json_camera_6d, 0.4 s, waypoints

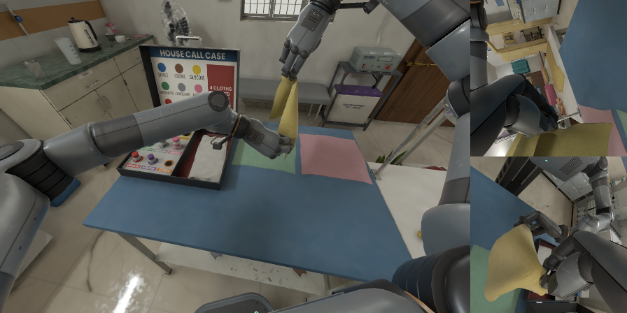R 156 -231 477, -12 39 91, -59 71 -38, 0, tips 18 40 122, 24 55 125, 6 52 123, -14 43 56. L 143 -29 511, 76 -1 65, -53 -60 61, 0, tips 16 -40 124, 24 -48 124, 6 -50 126, -14 -43 56. Base. Head -11 46. Camera 519, 0 -70 -72
{"right": {"position": [0.156, -0.231, 0.477], "rotation": [0.801, 0.581, -0.144, -0.586, 0.714, -0.382], "gripper": 0.000, "thumb": [0.018, 0.040, 0.122], "index": [0.024, 0.055, 0.125], "middle": [0.006, 0.052, 0.123], "ring": [-0.014, 0.043, 0.056]}, "left": {"position": [0.143, -0.029, 0.511], "rotation": [-0.380, 0.803, 0.459, -0.526, -0.596, 0.607], "gripper": 0.000, "thumb": [0.016, -0.040, 0.124], "index": [0.024, -0.048, 0.124], "middle": [0.006, -0.050, 0.126], "ring": [-0.014, -0.043, 0.056]}, "base": [0.000, 0.000, 0.000], "head": [-0.200, 0.799]}

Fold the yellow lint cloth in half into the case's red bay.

{"right": {"position": [0.146, -0.239, 0.494], "rotation": [0.675, 0.696, -0.246, -0.732, 0.586, -0.348], "gripper": 0.000, "thumb": [0.019, 0.051, 0.118], "index": [0.023, 0.046, 0.122], "middle": [0.006, 0.048, 0.121], "ring": [-0.013, 0.042, 0.057]}, "left": {"position": [0.119, -0.034, 0.496], "rotation": [-0.422, 0.854, 0.303, -0.662, -0.519, 0.541], "gripper": 0.000, "thumb": [0.019, -0.059, 0.117], "index": [0.023, -0.039, 0.120], "middle": [0.006, -0.040, 0.120], "ring": [-0.013, -0.043, 0.056]}, "base": [0.000, 0.000, 0.000], "head": [-0.200, 0.799]}
